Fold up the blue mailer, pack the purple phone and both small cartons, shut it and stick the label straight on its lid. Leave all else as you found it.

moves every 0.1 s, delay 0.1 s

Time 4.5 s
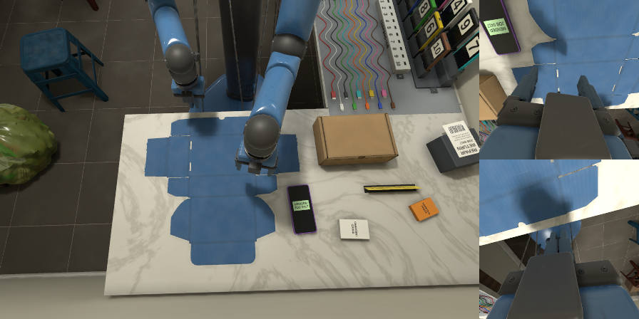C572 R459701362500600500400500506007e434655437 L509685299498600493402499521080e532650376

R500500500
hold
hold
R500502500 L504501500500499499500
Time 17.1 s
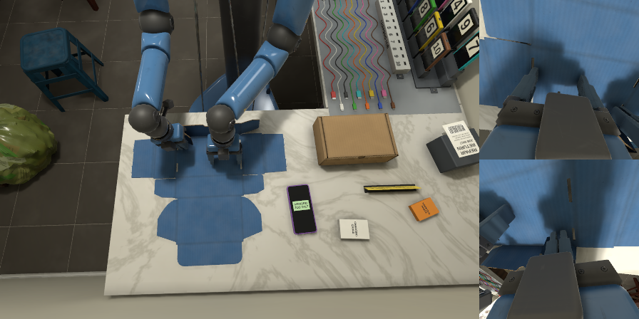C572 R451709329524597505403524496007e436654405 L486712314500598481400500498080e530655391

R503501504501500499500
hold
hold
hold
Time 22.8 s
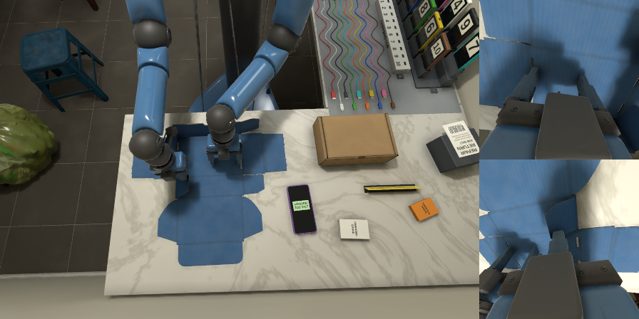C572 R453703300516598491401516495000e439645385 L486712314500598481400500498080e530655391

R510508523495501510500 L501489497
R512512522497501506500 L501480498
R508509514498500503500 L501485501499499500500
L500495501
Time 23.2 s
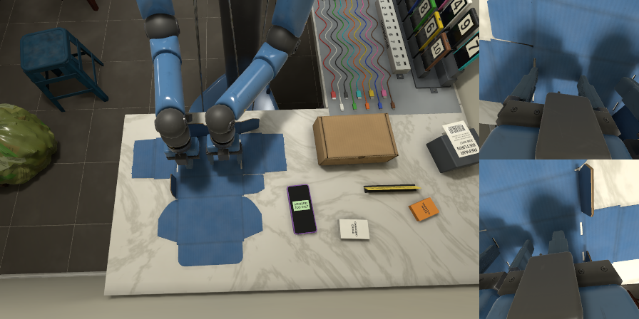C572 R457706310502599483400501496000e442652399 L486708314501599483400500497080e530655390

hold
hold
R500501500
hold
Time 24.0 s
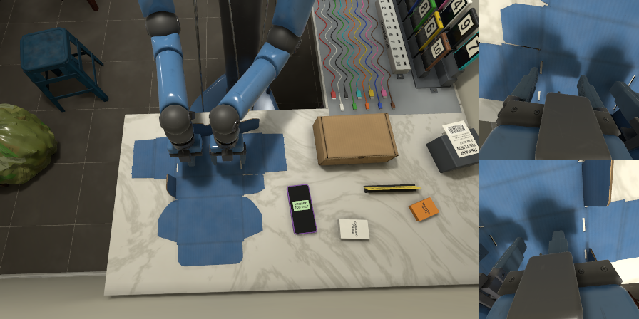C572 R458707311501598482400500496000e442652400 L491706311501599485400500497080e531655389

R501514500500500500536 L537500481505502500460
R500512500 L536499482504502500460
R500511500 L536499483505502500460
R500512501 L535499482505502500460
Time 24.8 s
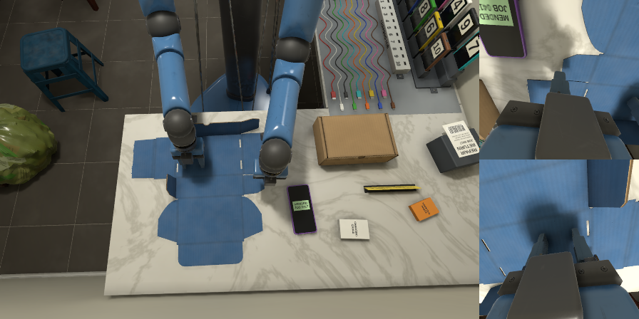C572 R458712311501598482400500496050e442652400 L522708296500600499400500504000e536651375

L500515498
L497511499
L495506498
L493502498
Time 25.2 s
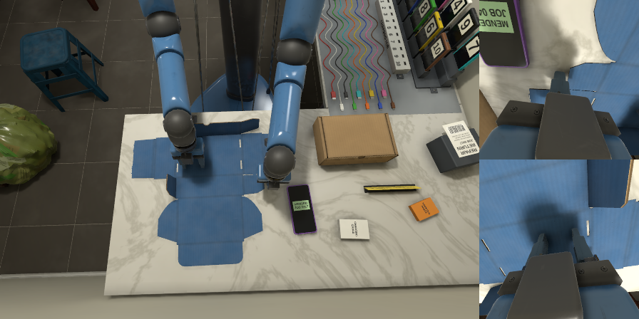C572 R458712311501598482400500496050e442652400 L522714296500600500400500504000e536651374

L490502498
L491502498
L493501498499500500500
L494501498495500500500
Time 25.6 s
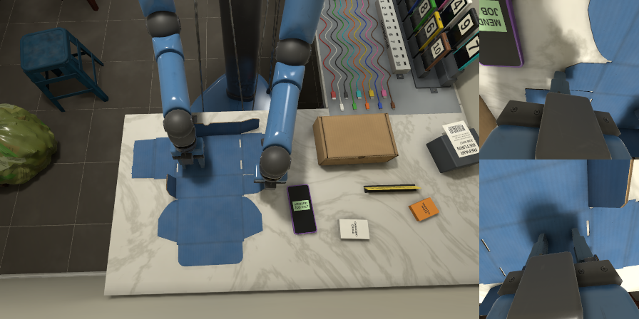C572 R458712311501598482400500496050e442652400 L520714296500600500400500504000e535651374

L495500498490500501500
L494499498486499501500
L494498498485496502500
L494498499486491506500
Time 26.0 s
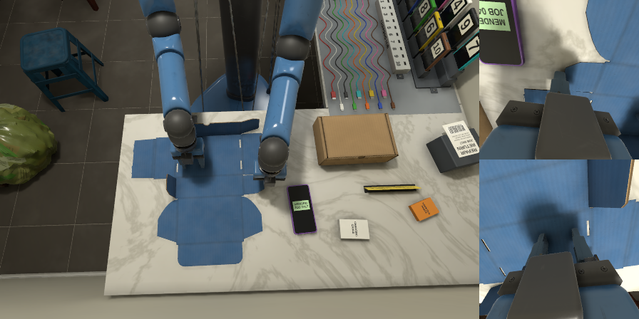C572 R458712311501598482400500496050e442652400 L520713296502599486400502502000e536653381

L493498500490490512500
L493497500494494519500
L493496499496498523500
L492496499497501524500
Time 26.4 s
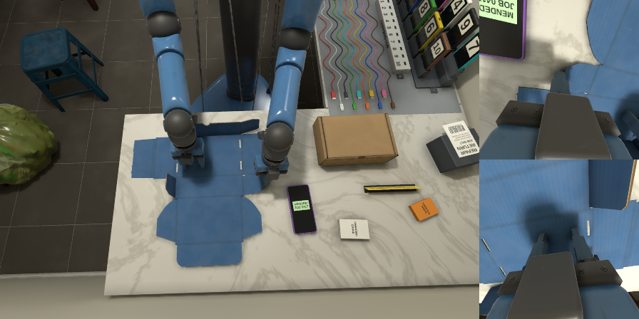C572 R458712311501598482400500496050e442652400 L519712296489595470401486490000e539656392

L490494499497502524500
L489493499496503524500
L484491499497503520500
L476487499501503513500
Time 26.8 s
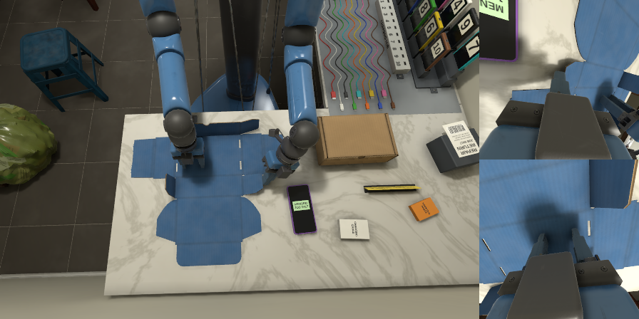C572 R459712311501598482400500496049e442652400 L517708296454582465414449495000e542656395

L474485497506504504500
L474487497511507496500
L473491497513508492500
L472496497513507491500
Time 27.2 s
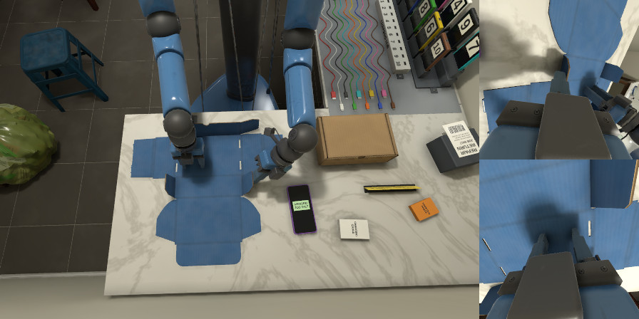C572 R459712311501598482400500496049e442652400 L507703295448582476416446496000e541655389

L473502497511505490500
L474508497509504490500
L477515498507503490500
L480521498504501490500
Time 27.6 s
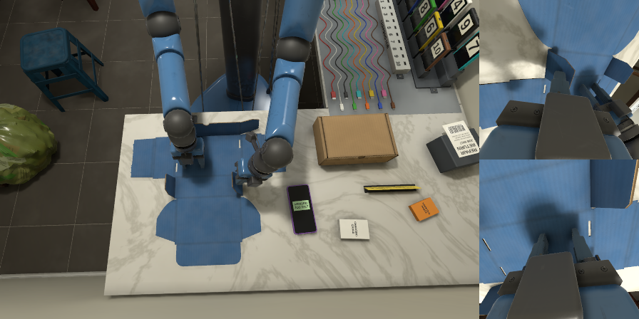C572 R459712311501598482400500496049e442652400 L495703295460592494408460496000e535651376

L486519498502500492500
hold
hold
hold
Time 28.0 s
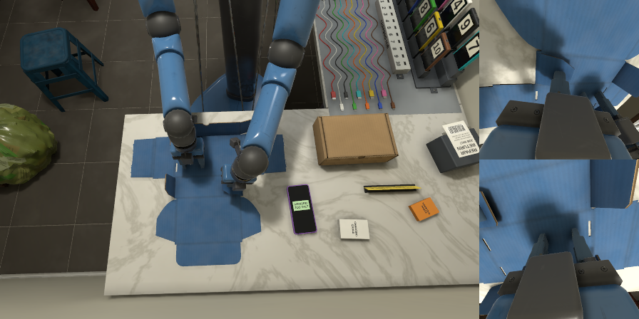C572 R459712311501598482400500496049e442652400 L489709295471596498404471495000e530649371

L500502499
L501499498501500499540
L504486496501501494500
L509471493500502489500
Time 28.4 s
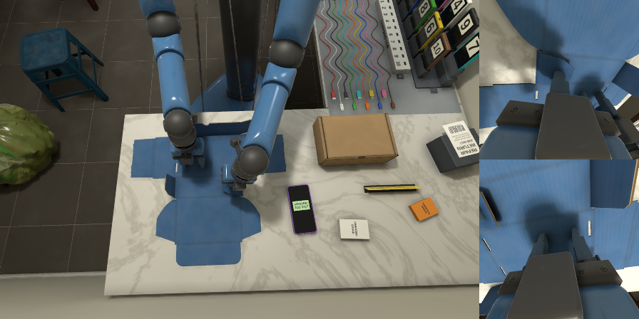C572 R459712311501598482400500496049e442652400 L489709295471596499404471495000e530649371

L514465491500501486500
L519469491502500486500
L521485493505500487500
L521504495508501489500
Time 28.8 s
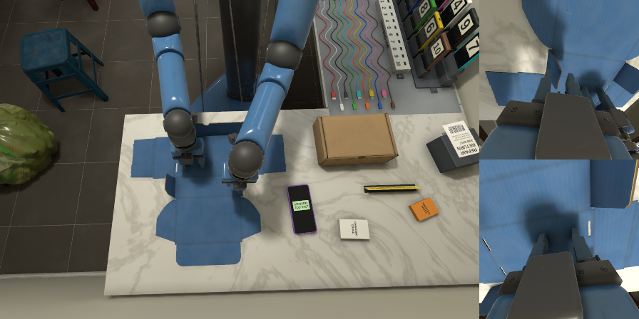C572 R459712311501598482400500496049e442652400 L495695292489599500401489496037e528646367

L512522497506501494500
L502532498502500498500
L498533499
L497527499
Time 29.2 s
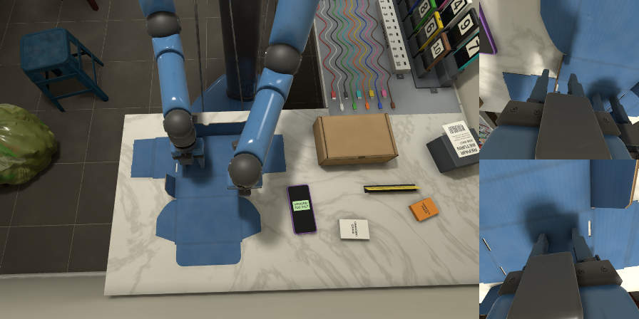C572 R459712311501598482400500496049e442652400 L501704291500600507400500497040e526644362

L498516499
hold
hold
hold
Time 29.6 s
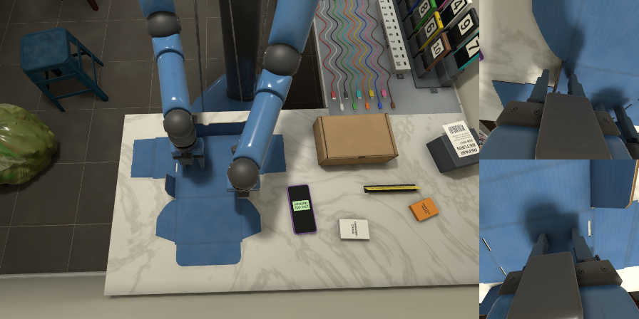C572 R459712311501598482400500496049e442652400 L500710291500600507400500497040e526644362

hold
hold
L500502497
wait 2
L499501498
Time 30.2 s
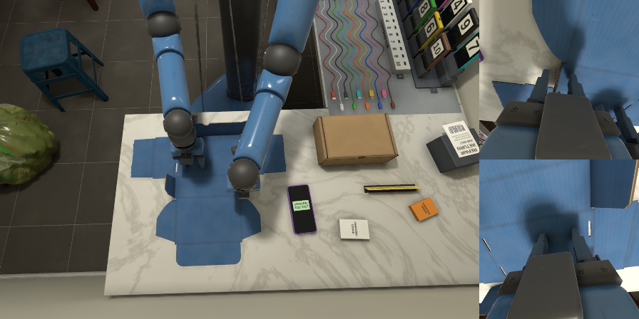C572 R459712311501598482400500496049e442652400 L500710291500600507400500497040e526643362

hold
hold
L500501498500500500493
hold
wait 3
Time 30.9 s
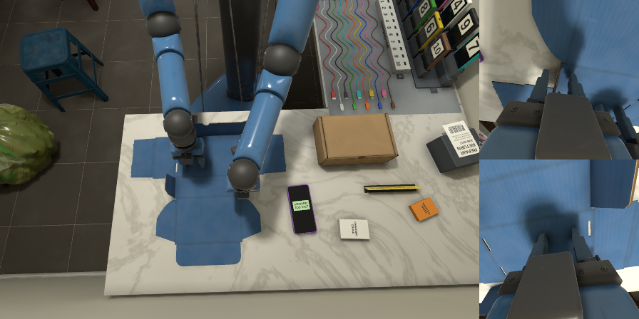C572 R459712311501598482400500496049e442652400 L500710291499600507400500497039e526643361

L500502499500500500493
hold
L500501499501500500493
hold
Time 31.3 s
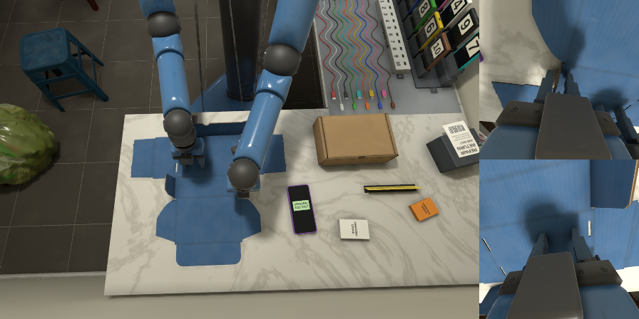C572 R459712311501598482400500496049e442652400 L500710291499600506400500497026e526643362

L500501498500500500493
hold
L499501499500500500496
hold
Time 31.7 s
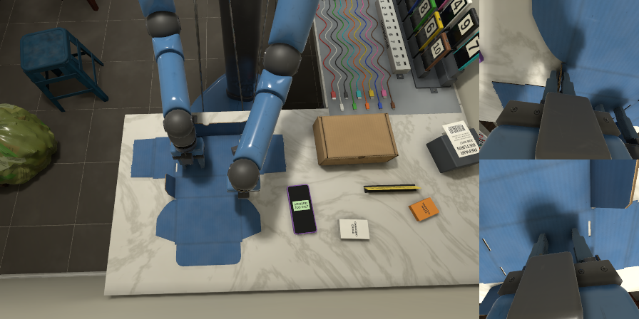C572 R459712311501598482400500496049e442652400 L500710291499600507400500497008e526643362

L500501499500500500497
hold
hold
L500499501499500499500
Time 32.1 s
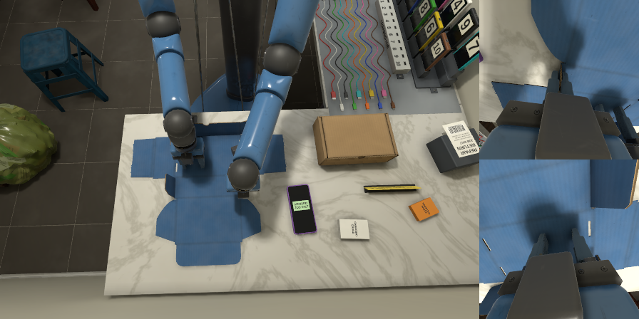C572 R459712311501598482400500496049e442652400 L500710291499600506400499497007e526643362

L499493506494500499500
L499488512491500500500
L499487517490500500500
L499489518490500499504
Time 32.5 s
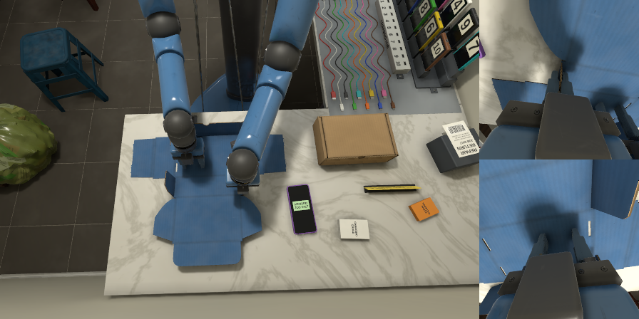C572 R459712311501598482400500495049e442652400 L500707294500600496400500496008e529650373

R499511500500500500500 L498493519490501499500
L497496519491501500500
L497499520491501500500
L497502520490502500500
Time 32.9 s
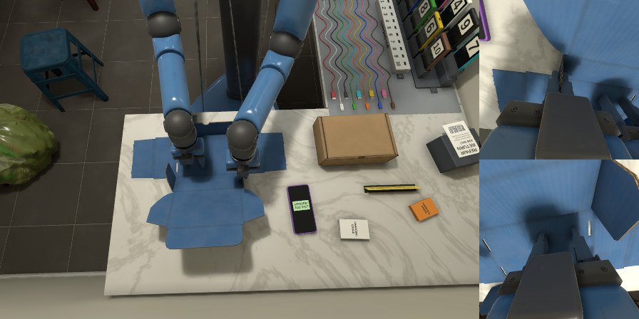C572 R459713312501599483400500494050e442652399 L500705301501598481400500495008e532654384

L497506520490501499500
L497510518491501499500
L498513516491501500500
L498515513493501500500
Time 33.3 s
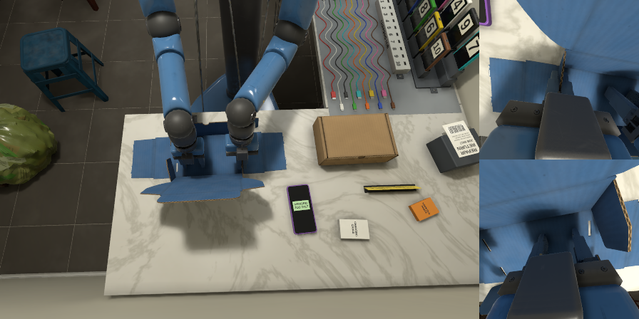C572 R459713312501598483400500494050e442652399 L500706309501594466400500495008e537656398

L498515507
L498515502
L499515498503501500500
L499515496508501500500
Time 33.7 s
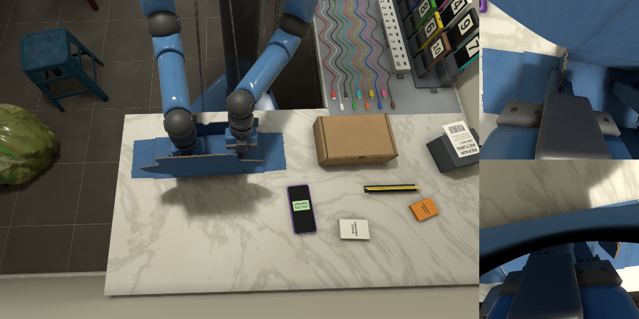C572 R459712312501598482400500494050e442652399 L499711314502591460400500496008e540657404

L498513496514501501500
L498513496514501501500
L499512496509501500500
hold
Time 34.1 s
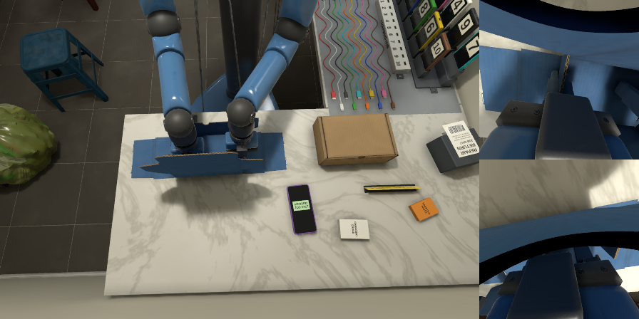C572 R459712312501598482400500494050e442652399 L499712313501596473400500496008e537656398

hold
R498490503501501500492
R497469507500500500500
R496455507497500499500
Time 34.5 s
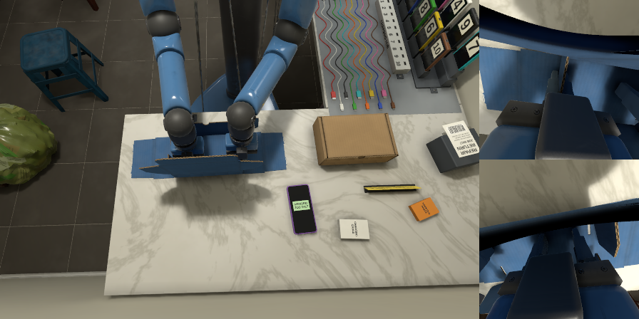C572 R459711313501598483400500495050e442652400 L499712313501597476400500496007e536656397

R491456510494500499500
R482465512490500500500
R474477512486500500500
R468493511484500499500
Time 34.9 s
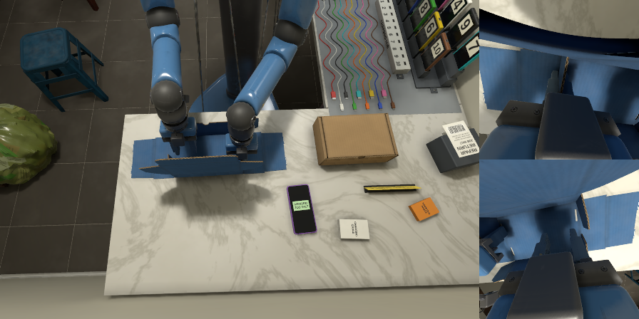C572 R453691319502595470400500495042e438656414 L499712313501597476400500496007e536656397

R468509509484500499500
R480528504486500499500
R493540500489500500500
R500541497494500500500
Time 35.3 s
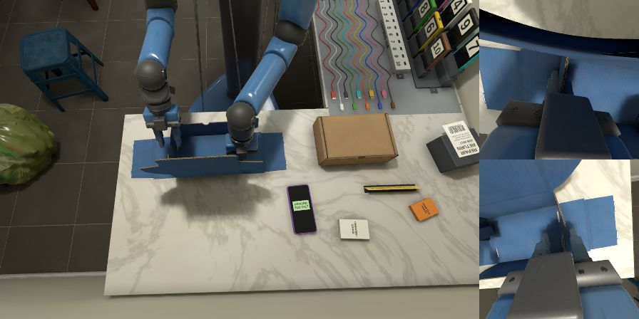C572 R443695322503587451400501494042e436657429 L499712313501597476400500496007e536656397

R502535495497500500500
R502522489
R501510482
R501505478
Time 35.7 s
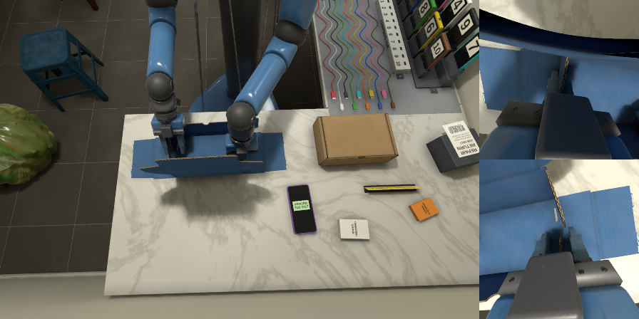C572 R443709321503584445400500494042e436657432 L499712313501597476400500496007e536656397

R501504480
R501504486
R500504491
R500503495
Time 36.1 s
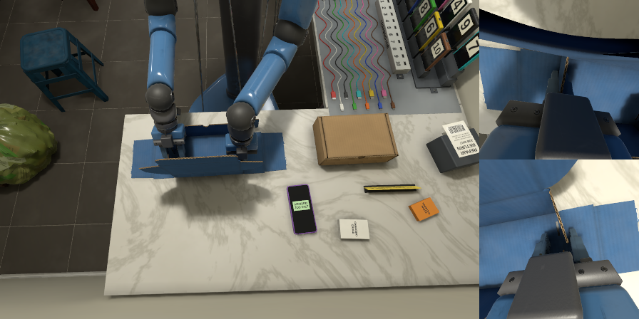C572 R443711313503584445400500494042e436657424 L499712313501597476400500496007e536656397

hold
hold
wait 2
R499503497
hold
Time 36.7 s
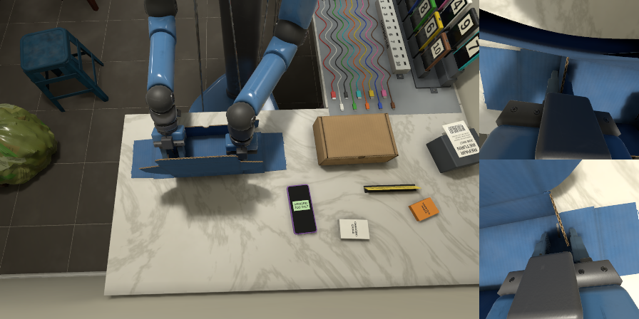C572 R444711313503584445400500494042e436657424 L499712313501597476400500496007e536656397

hold
R500502497
hold
R500502497500500500493
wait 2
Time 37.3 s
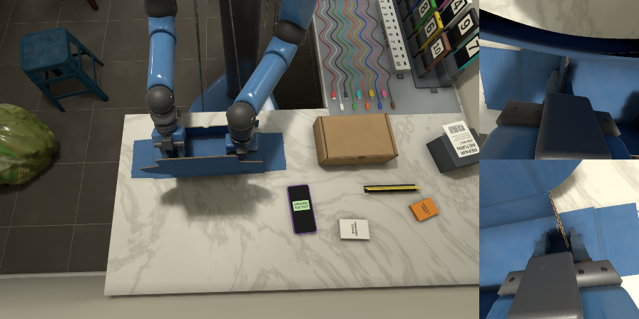C572 R443711312503584445400500494042e437657423 L499712313501597476400500496007e536656397

hold
R500502498500500500493
hold
R499502498500500500493
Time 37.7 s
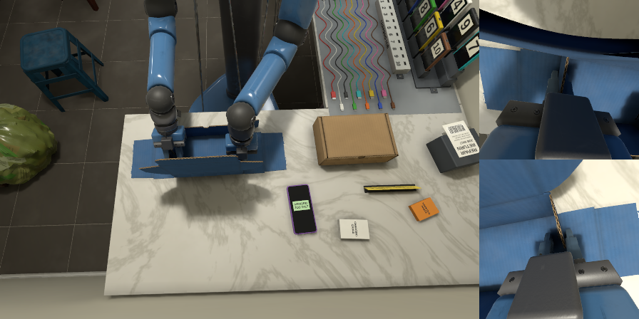C572 R444711312503584445400500494027e437657423 L499712313501597476400500496007e536656397

hold
R500502498500500500493
hold
R500503498500500499495
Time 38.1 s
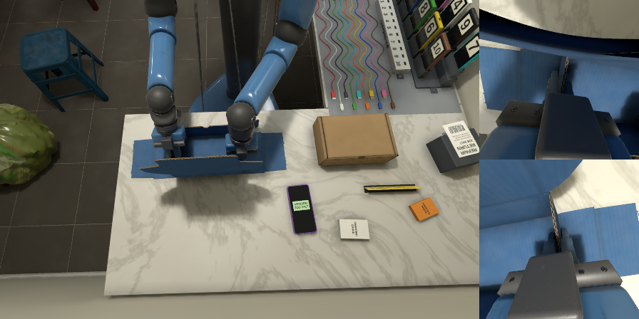C572 R444711312503584445400500494013e437657423 L499712313501597476400500496007e536656397

hold
R499503498500500500497
hold
hold
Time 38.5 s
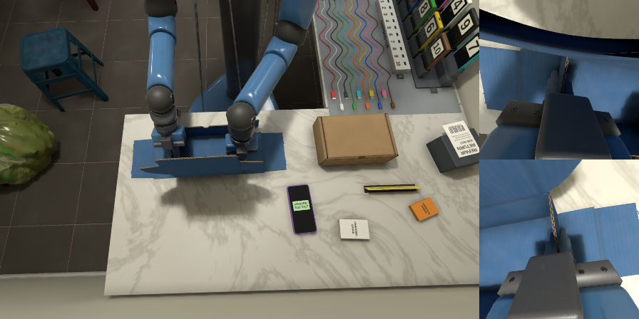C572 R443711312503584445400500495007e436657423 L499712313501597476400500496007e536656397

hold
R500505498 L499509496500500500510
R500507498 L499508496500500500505
R500510498 L499506496
R500512498 L499504496
R500512498 L499502497
L499500497
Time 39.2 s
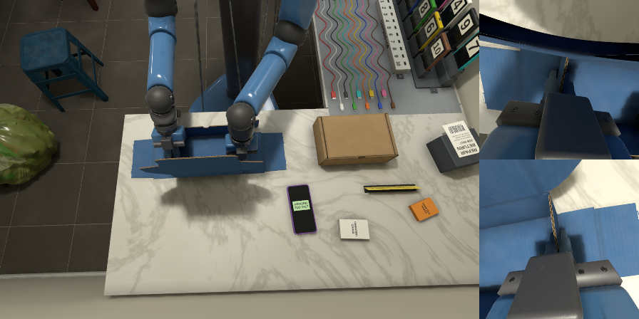C572 R443711312503583445400500495007e436657423 L499712313501597477400500496012e536656397

L499495497
L499488500
L498478514
L498469529501499500500
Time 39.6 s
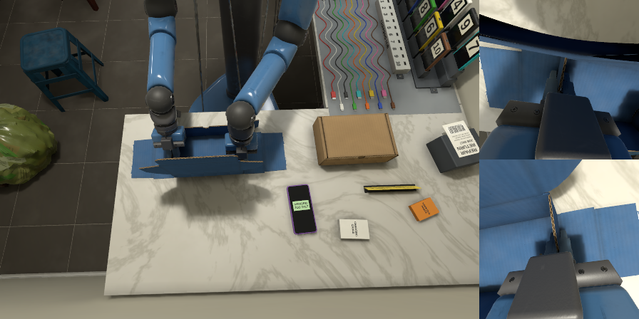C572 R443711312503584445400500495007e436657423 L499709313501597476400500497012e536656397

L499463534502498500500
L499462532
L499469536
L500479542
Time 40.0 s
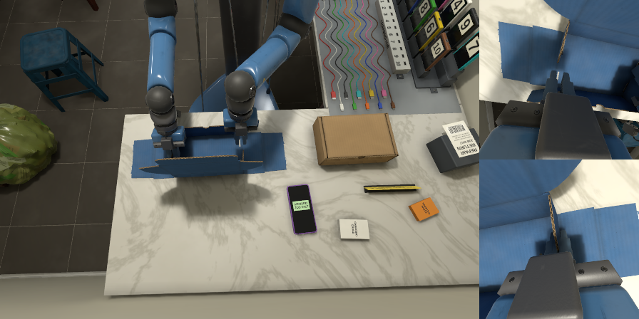C572 R443711312503584445400500494007e436657423 L499693327501597477400500495012e540657405

L501490546
L501502547
L502520538
L503536525
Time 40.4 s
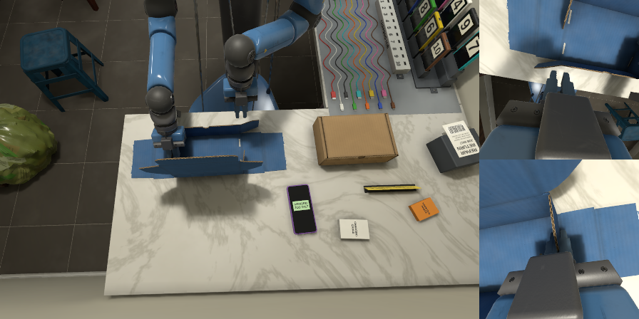C572 R443711312503584445400500494007e436657423 L499689350501597477400500495012e553656419

L503547512
L505548501
L515533488
L524515477
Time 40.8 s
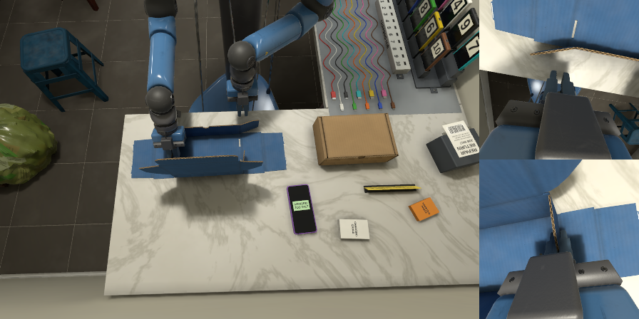C572 R443711312503584445400500494007e436657423 L502708354501597478400500495012e557654424

L523505469500500503500
L517502464501500506500
L506501463504500510500
L495500464507501513500
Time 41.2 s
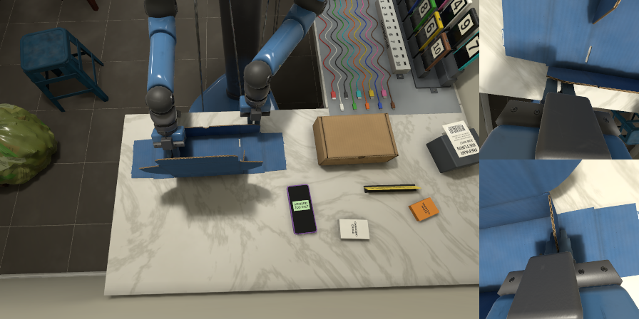C572 R443711312503584445400500494007e436657423 L510710341494598479400493495012e549655422

L484500467510502513500
L474500472511502511500
L466500482512502506500
L462500493511502502500
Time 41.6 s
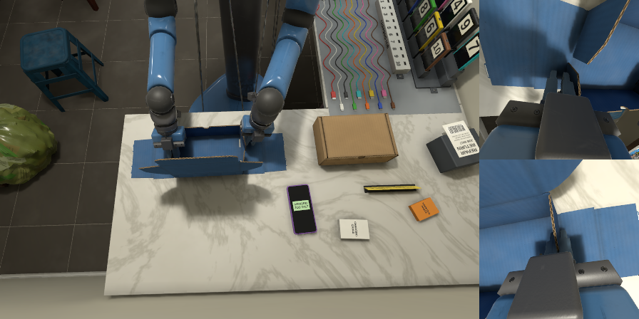C572 R443711312503584445400500495007e436657423 L502710329477597495403476495012e541657405

L463500506507502501500
L468501516
L481501512
hold
